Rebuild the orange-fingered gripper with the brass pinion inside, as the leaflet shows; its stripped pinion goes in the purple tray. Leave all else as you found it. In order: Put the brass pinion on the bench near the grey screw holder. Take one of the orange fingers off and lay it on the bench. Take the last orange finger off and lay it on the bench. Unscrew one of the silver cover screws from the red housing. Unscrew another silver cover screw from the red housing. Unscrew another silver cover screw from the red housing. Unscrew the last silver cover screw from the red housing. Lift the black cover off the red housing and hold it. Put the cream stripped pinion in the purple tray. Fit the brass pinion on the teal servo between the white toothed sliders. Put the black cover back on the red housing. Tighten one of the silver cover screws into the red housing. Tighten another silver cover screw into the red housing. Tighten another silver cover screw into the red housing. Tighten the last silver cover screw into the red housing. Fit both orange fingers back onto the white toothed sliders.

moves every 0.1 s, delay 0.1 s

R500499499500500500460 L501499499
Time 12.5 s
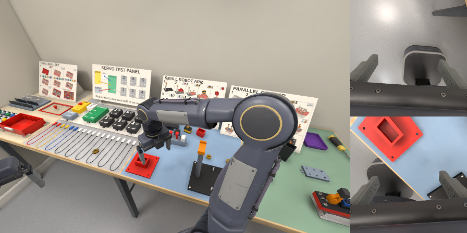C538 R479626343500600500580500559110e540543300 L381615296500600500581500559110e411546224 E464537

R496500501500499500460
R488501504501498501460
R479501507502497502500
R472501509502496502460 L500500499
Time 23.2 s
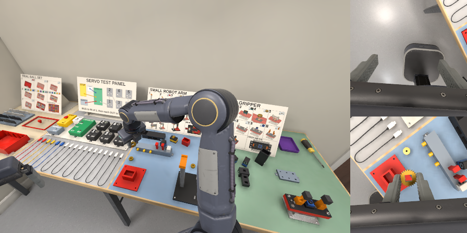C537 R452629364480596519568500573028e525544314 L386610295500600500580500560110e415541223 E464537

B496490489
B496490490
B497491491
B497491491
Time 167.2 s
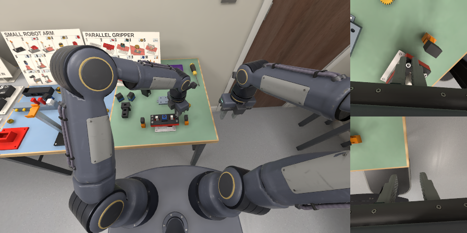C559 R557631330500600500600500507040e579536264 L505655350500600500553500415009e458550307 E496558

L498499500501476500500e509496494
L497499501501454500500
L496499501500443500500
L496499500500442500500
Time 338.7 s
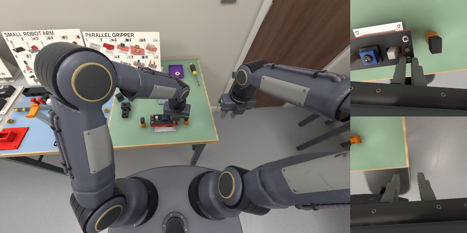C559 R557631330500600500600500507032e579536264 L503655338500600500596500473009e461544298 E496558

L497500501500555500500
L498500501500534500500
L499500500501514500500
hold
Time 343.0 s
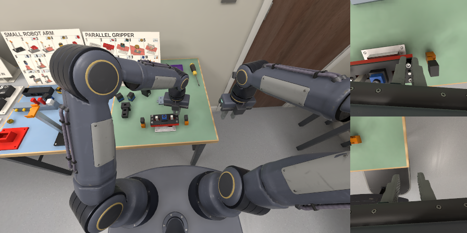C558 R557627333500600500600500508032e579532267 L503650353500600500597500474009e461544306 E496558

L501499496500559500500
L500499497500546501500
L498499498500524501500
L498499498
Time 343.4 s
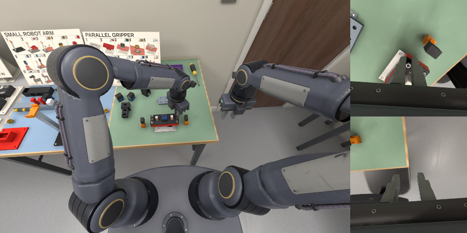C558 R557627333500600500600500508032e579532267 L504650353500600501555501416009e456547310 E496558

hold
L498499499499499500500
hold
hold
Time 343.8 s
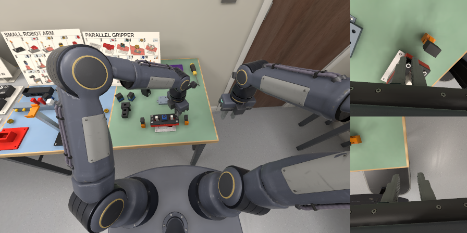C558 R557627333500600500600500508032e579532267 L504650353501600500553500415009e455547310 E496558

L497499499500499500507
hold
hold
L497499499500499501500
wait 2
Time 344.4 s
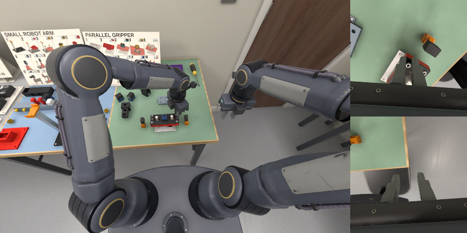C559 R557631330500600500600500507032e579536264 L505654350501600500553500415009e455550308 E496558

hold
hold
L499499499500487500500
L499500500500464500500
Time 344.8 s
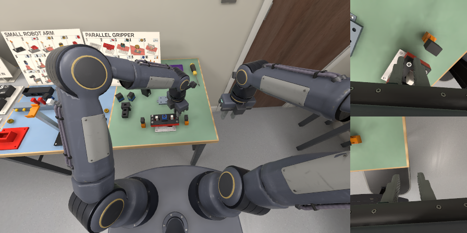C559 R557631330500600500600500507032e579536264 L504654350500600500555500416016e455550307 E496558

L498499501500447500500
L497499501500441500500
L497499500500441500500
L497500499500441500500
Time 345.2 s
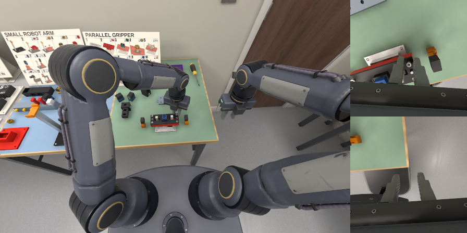C559 R557631330500600500600500507032e579536264 L503654350500600500597500476016e460548304 E496558

L496500499500441500500
L496499498500442500500
L497499497500442500500
L498499497500442500500
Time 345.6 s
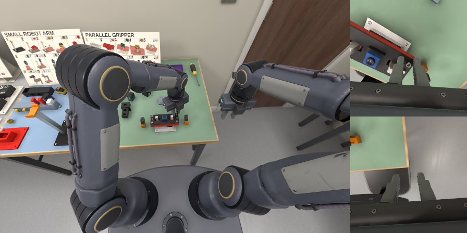C559 R557631330500600500600500507032e579536264 L502654350500600500581500559016e467546299 E496558

L498500497500454500500
L498500498501478500500
hold
hold
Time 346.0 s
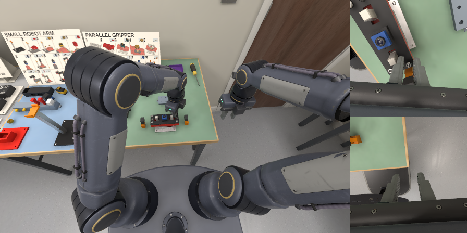C559 R557631330500600500600500507032e579536264 L502654349500600500540500592016e473546295 E496558

L500499499500500500490
hold
hold
hold
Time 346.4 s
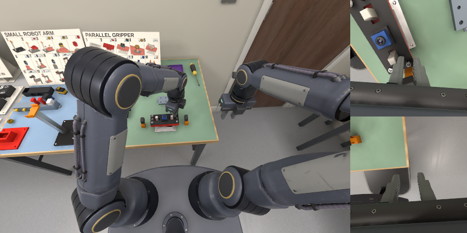C559 R557631330500600500600500507032e579536264 L502654349500600500540500592016e473546295 E496558

hold
hold
L499499499500504500500
L499499500500524500500
